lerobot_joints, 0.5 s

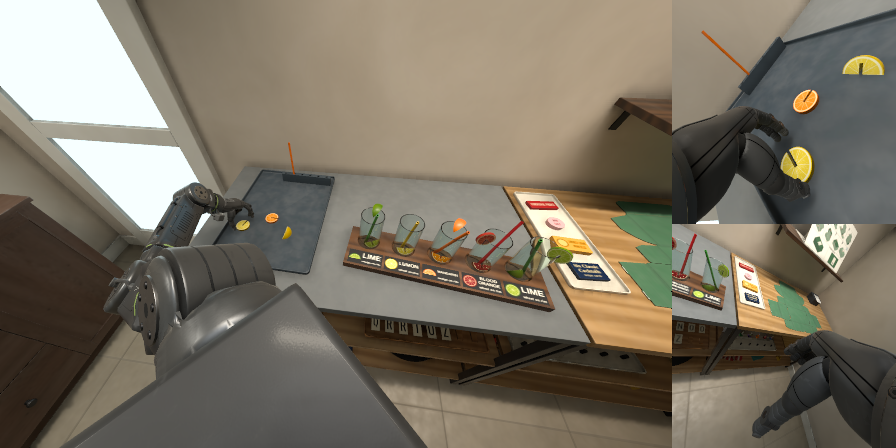R joints 34 121 -28 129 100 -48 28, 386 -389 1210, 0 0 -100, 100 0 0, 81, tips 13 -10 103, 18 89 104, 3 90 105, -11 90 102, -24 88 86. L joints -36 40 61 73 76 -61 -44, 197 695 894, 1 -2 -100, -95 -31 0, 63, tips 13 -1 105, 20 -76 106, 6 -77 105, -8 -34 55, -18 -33 50. Torso joints 817. Base. Head 50 48. Camera 101 61 1486, 43 51 -74, 76 -64 0
{"right_j1.pos": 34.3, "right_j2.pos": 121.1, "right_j3.pos": -27.8, "right_j4.pos": 128.7, "right_j5.pos": 100.0, "right_j6.pos": -48.2, "right_j7.pos": 27.7, "right_grip.pos": 100, "right_thumb_x.pos": 12.5, "right_thumb_y.pos": -10.4, "right_thumb_z.pos": 103.3, "right_index_x.pos": 17.8, "right_index_y.pos": 89.0, "right_index_z.pos": 104.3, "right_middle_x.pos": 3.3, "right_middle_y.pos": 89.6, "right_middle_z.pos": 105.3, "right_ring_x.pos": -10.5, "right_ring_y.pos": 89.9, "right_ring_z.pos": 102.2, "right_little_x.pos": -23.7, "right_little_y.pos": 87.8, "right_little_z.pos": 85.8, "left_j1.pos": -36.1, "left_j2.pos": 40.2, "left_j3.pos": 61.1, "left_j4.pos": 73.2, "left_j5.pos": 76.3, "left_j6.pos": -61.5, "left_j7.pos": -44.2, "left_grip.pos": 78, "left_thumb_x.pos": 12.5, "left_thumb_y.pos": -1.5, "left_thumb_z.pos": 104.8, "left_index_x.pos": 20.4, "left_index_y.pos": -76.4, "left_index_z.pos": 105.6, "left_middle_x.pos": 5.6, "left_middle_y.pos": -77.0, "left_middle_z.pos": 105.5, "left_ring_x.pos": -8.2, "left_ring_y.pos": -33.8, "left_ring_z.pos": 55.2, "left_little_x.pos": -17.9, "left_little_y.pos": -32.7, "left_little_z.pos": 49.7, "t1.pos": 817.4, "forward.pos": 0.0, "left.pos": 0.0, "turn_left.pos": 0.0, "pan.pos": 49.9, "tilt.pos": 48.1}

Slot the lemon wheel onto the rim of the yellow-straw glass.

{"right_j1.pos": 34.3, "right_j2.pos": 121.1, "right_j3.pos": -27.8, "right_j4.pos": 128.7, "right_j5.pos": 100.0, "right_j6.pos": -48.2, "right_j7.pos": 27.7, "right_grip.pos": 100, "right_thumb_x.pos": 12.5, "right_thumb_y.pos": -10.3, "right_thumb_z.pos": 103.3, "right_index_x.pos": 17.8, "right_index_y.pos": 89.0, "right_index_z.pos": 104.3, "right_middle_x.pos": 3.3, "right_middle_y.pos": 89.6, "right_middle_z.pos": 105.3, "right_ring_x.pos": -10.6, "right_ring_y.pos": 89.9, "right_ring_z.pos": 102.2, "right_little_x.pos": -23.7, "right_little_y.pos": 87.8, "right_little_z.pos": 85.8, "left_j1.pos": -17.8, "left_j2.pos": 27.3, "left_j3.pos": 68.9, "left_j4.pos": 90.4, "left_j5.pos": 31.8, "left_j6.pos": -71.3, "left_j7.pos": -6.7, "left_grip.pos": 78, "left_thumb_x.pos": 12.6, "left_thumb_y.pos": -0.6, "left_thumb_z.pos": 104.8, "left_index_x.pos": 20.4, "left_index_y.pos": -76.6, "left_index_z.pos": 105.6, "left_middle_x.pos": 5.5, "left_middle_y.pos": -77.2, "left_middle_z.pos": 105.4, "left_ring_x.pos": -8.2, "left_ring_y.pos": -33.9, "left_ring_z.pos": 54.5, "left_little_x.pos": -17.6, "left_little_y.pos": -32.7, "left_little_z.pos": 49.2, "t1.pos": 817.5, "forward.pos": -0.2, "left.pos": 0.2, "turn_left.pos": 0.0, "pan.pos": 49.8, "tilt.pos": 48.1}
